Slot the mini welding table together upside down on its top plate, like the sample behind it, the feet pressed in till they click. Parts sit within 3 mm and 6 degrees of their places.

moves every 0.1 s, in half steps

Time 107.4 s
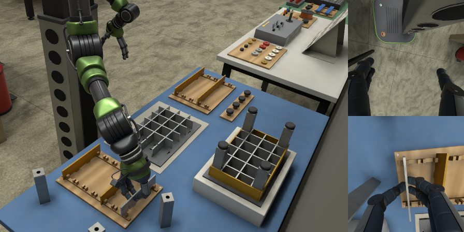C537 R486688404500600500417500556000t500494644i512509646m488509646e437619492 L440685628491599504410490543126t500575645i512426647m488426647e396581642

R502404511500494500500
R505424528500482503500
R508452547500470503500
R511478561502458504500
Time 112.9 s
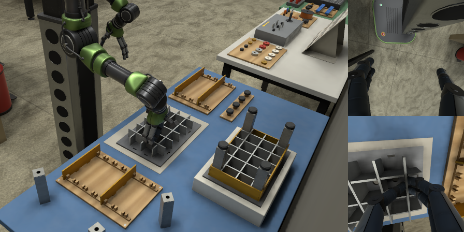C537 R497693470490599492446487417000t500494645i512508646m488508646e427622514 L440685629491599504410490543126t500575645i512426647m488426647e396581642

R500500500504500498500
hold
hold
R500502500t500517491i500483491m500482491
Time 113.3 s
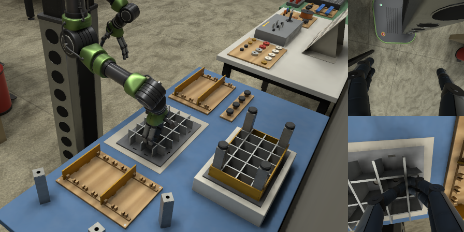C537 R497693470491599494446489417000t500494645i512508646m488508646e428622514 L440685628491599504410490543126t500575645i512426647m488426647e396581642

R500504500t500506497i500494497m500494497
Rt500499500i500501500m500501500
R500500500t500498500i500502500m500502500
R500492500t500497500i500503500m500503500
R500478500t500496500i500504500m500504500
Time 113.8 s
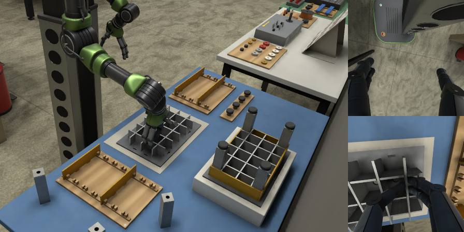C537 R497693470491599493446489417003t500491645i512511646m488511647e428622514 L440686629491599504410490543126t500575645i512426647m488426647e396581642

R498450499500502500500t500493500i500506500m500505500
R494428498500506500500i500503500m500503500
R476428488500518497500
R458444480500530497500
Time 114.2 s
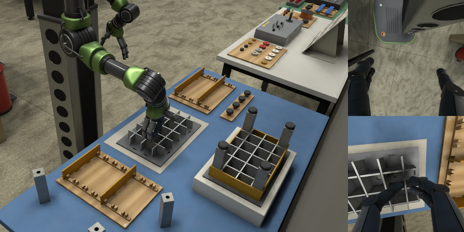C537 R496684469491599494443489418014t500484645i512515646m488515647e426622515 L440686629491599504410490543126t500575645i512426647m488426647e396581642

R442468471500542497500
R437484468500546497500
R437494465500550497500
R435498464500550497500
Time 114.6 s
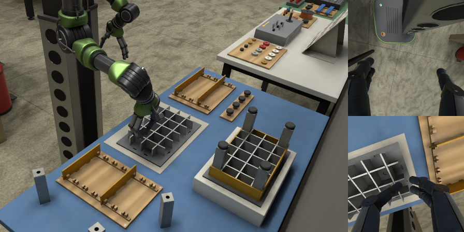C537 R486680464492600496425491434014t500484645i512515646m488515647e422622520 L440686629491599504410490543126t500575645i512426647m488426647e396581642

R434500466500550497500
R434500466498550496500
R434500466497550498500
R434500466497550498500
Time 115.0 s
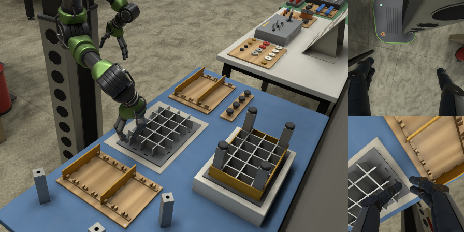C537 R476680459493600498410493458014t500484645i512515646m488515647e420621527 L440686629491599504410490543126t500575645i512426647m488426647e396581642

R434500466498548499500
R435500464498548496500
R435500464498548496500
R435500464498550496500
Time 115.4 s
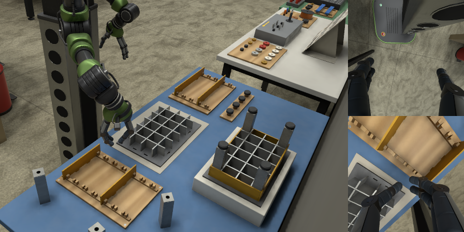C537 R465680453495600499401495484014t500484645i512515646m488515647e421620532 L440686629491599504410490543126t500575645i512426647m488426647e396581642

R435498464498550499500
R434500466498550499500
R434500466498550499500
R434500466500550497500
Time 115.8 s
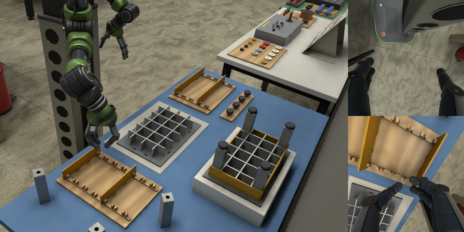C537 R454680447496600500401497512014t500484645i512515646m488515647e424620534 L440686629491599504410490543126t500575645i512426647m488426647e396581642

R434500466498550496500
R435500464498548496500
R435502467500548497500
R438508466498546499500
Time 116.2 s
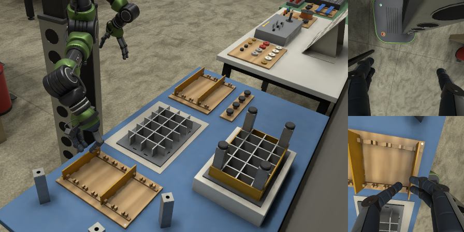C537 R444680442499600500408499538014t500484645i512515646m488515647e428620534 L440686629491599504410490543126t500575645i512426647m488426647e396581642

R448528473498540499500
R462548481498530499500
R478558489
R492556494
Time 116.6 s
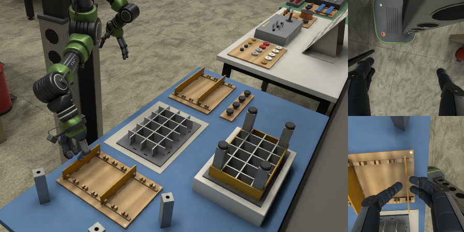C537 R437686438501600500416500555014t500484645i512515646m488515647e430620533 L440686629491599504410490543126t500575645i512426647m488426647e396581642

R497538498
hold
R500506500
hold
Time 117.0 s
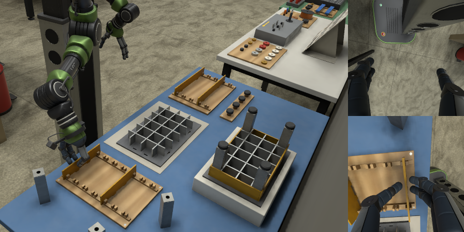C537 R436691437500600500417500556014t500484645i512515646m488515647e430621532 L440685629491599504410490543126t500575645i512426647m488426647e396581642

hold
R503502500t500503500i500497500m500496500
Rt500504500i500496500m500495500
R501502498502502501500t500504500m500495500
Rt500504501i500496501m500495500
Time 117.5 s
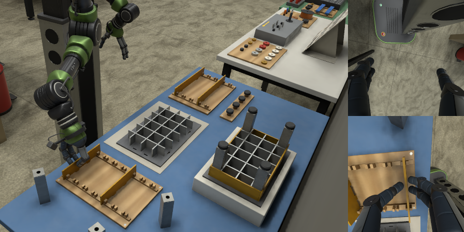C537 R436691437500600500417500556007t500487645i512512646m488511647e430621532 L440686629491599504410490543126t500575645i512426647m488426647e396581642

Rt500504501i500496501m500495500
Rt500505500i500496500m500495500
Ri500494500m500499500
Rt500506497i500495498m500495498
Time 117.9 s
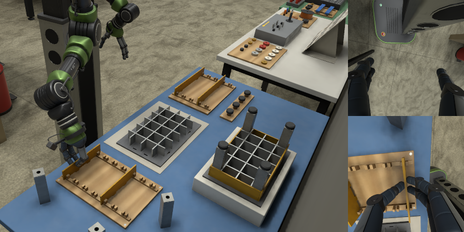C537 R436691437500600500417500556001t500490646i512509647m488508648e429621532 L440686629491599504410490543126t500575645i512426647m488426647e396581642

R502498501t500516491i500488494m500486493
R502492501t500525485i500481490m500479489
R502466501t500526483i500479488m500477487
R504438501t500525485
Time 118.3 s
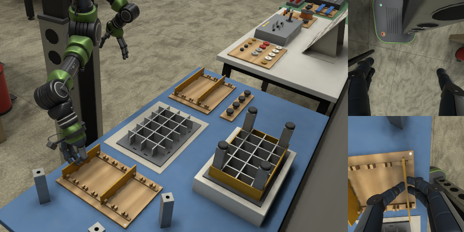C537 R436690438500600500417499556000t500493644i512507646m488508647e429621532 L440685628491599504410490543126t500575645i512426647m488426647e396581642

R514416505500496500500
R530412509500490500500i500480489
R564436521499480502500
R599464530500470503500
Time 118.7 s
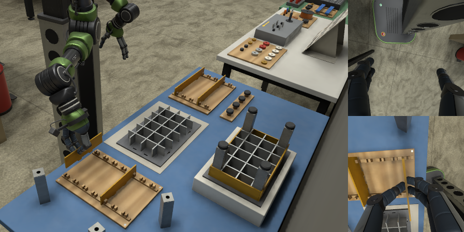C537 R440678438499600500415500553000t500493644i512507646m488508647e429620534 L440685629491599504410490543126t500575645i512426647m488426647e396581642

R623488540500462503500
R634496543500458503500
R636498547502456501500
R636498550502456501500
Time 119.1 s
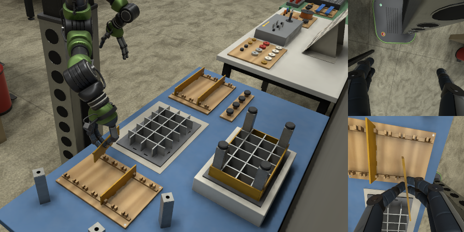C537 R460676445497600499406497533000t500493644i512507646m488507647e422620534 L440686629491599504410490543126t500575645i512426647m488426647e396581642

R633500557502454501500
R629500564502452501500
R622500574502452501500
R614500581502452501500
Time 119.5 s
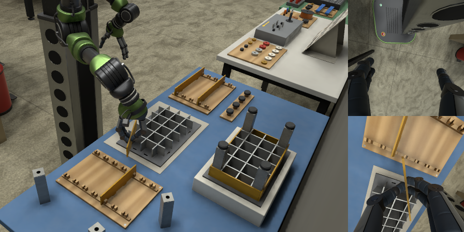C537 R481676455495600499400495508000t500493644i512507646m488507647e418621528 L440685629491599504410490543126t500575645i512426647m488426647e396581642

R604500588503452502500
R597500595502450504500
R587498598502450504500
R581498604502450504500
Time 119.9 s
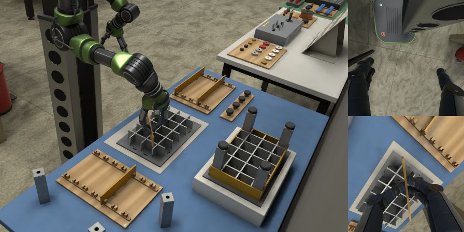C537 R497676469493600497402492481000t500493644i512507646m488507647e417621522 L440686629491599504410490543126t500575645i512426647m488426647e396581642

R576500607503450502500
R574500611503450502500
R572500610503450502500t500524486m500476487
R571500611503452502500
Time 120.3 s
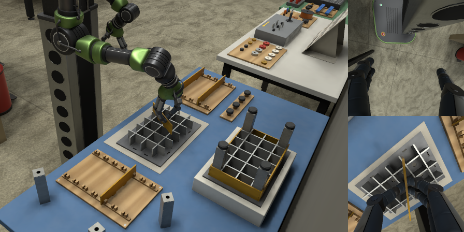C537 R508676486492600496411491455000t500493644i512507646m488507647e420622517 L440686629491599504410490543126t500575645i512426647m488426647e396581642

R572498610503452502500
R571500611502450504500
R572498610502450504500
R569502607502450504500
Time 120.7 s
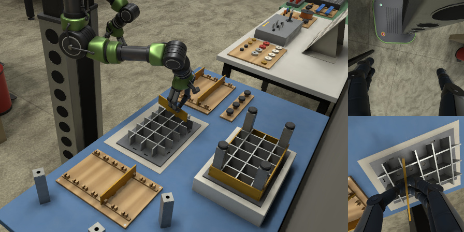C537 R520676504491599494427489433000t500493644i512507646m488507647e428622514 L440686629491599504410490543126t500575645i512426647m488426647e396581642

R563514598503456502500
R555530585503462502500
R537550558502474501500
R520562531
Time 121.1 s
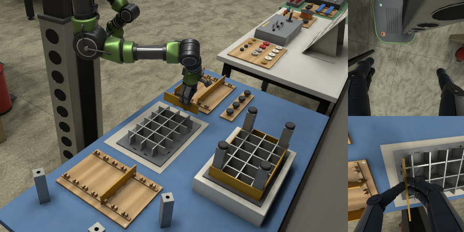C537 R529680518490599492444488418000t500493644i512507646m488507647e438622513 L440686629491599504410490543126t500575645i512426647m488426647e396581642

R506564512
R500556503
R497538500
hold
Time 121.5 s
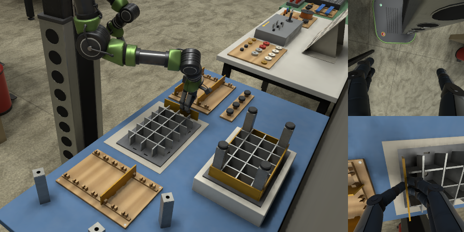C537 R530690520491599492446488417000t500493644i512507646m488507647e440622513 L440686629491599504410490543126t500575645i512426647m488426647e396581642

hold
hold
hold
R500498500502500501500
Rt500523487m500476486
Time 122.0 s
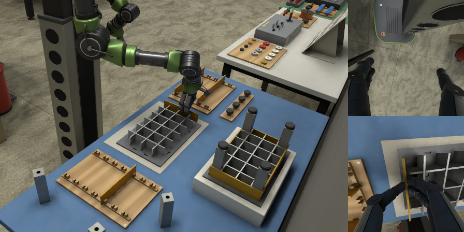C537 R530691520491599492446488417000t500493644i512507646m488507647e440622513 L440686629491599504410490543126t500575645i512426647m488426647e396581642

R498500496500500503500
R496504492497502508500
R494506488494502508500
R496508492
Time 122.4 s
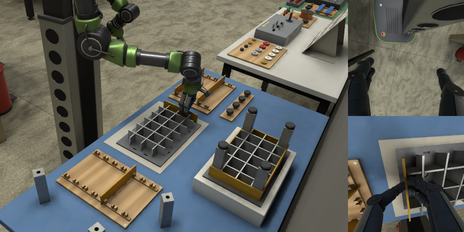C537 R529692519488599491446486417000t500493644i512507646m488507647e441621513 L440686629491599504410490543126t500575645i512426647m488426647e396581642

R498508496499500502500
R500506500504500498500
R502502501509500494500
R502500504512500494500
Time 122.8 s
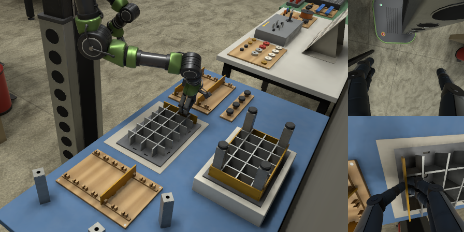C537 R529693518488599492446487417000t500493644i512507646m488507647e441621513 L440686629491599504410490543126t500575645i512426647m488426647e396581642

R502500504511500495500
R502500501504500498500
R498502499499500502500
R498504499495500504500
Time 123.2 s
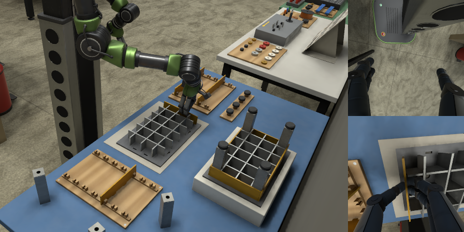C537 R529693519490599496445491417000t500493644i512507646m488507646e441622513 L440686629491599504410490543126t500575645i512426647m488426647e396581642

R498502499495500504500
R498502499
hold
hold
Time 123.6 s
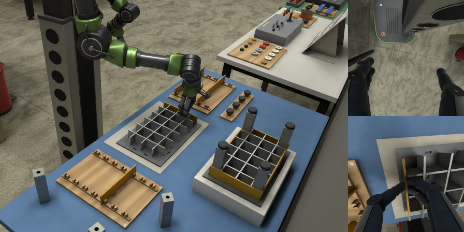C537 R529694519489599493446488417000t500493644i512507646m488507646e441621513 L440686629491599504410490543126t500575645i512426647m488426647e396581642

Rm500475485
hold
hold
hold
R500502500t500512494i500489495m500487493
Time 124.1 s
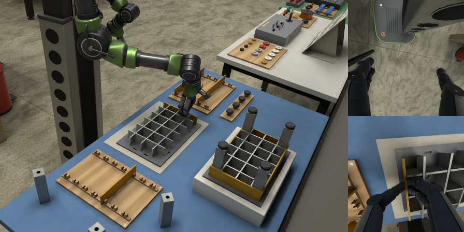C537 R529694518489599493446488417000t500493644i512507646m488507646e441621513 L440686629491599504410490543126t500575645i512426647m488426647e396581642

Rt500500499i500499500m500499500
Rt500499500i500501500m500501500
Rt500498500i500503500m500503500
R498494499t500497500i500504500m500504500
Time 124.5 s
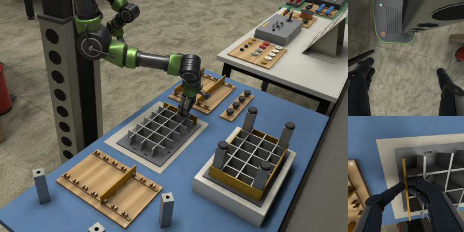C537 R529694519488599493446488417003t500490645i512510646m488510647e441621513 L440686629491599504410490543126t500575645i512426647m488426647e396581642

R500480497t500494500i500506500m500506500
R498450496
R494426491500504500500t500496501
R478426465498516499500
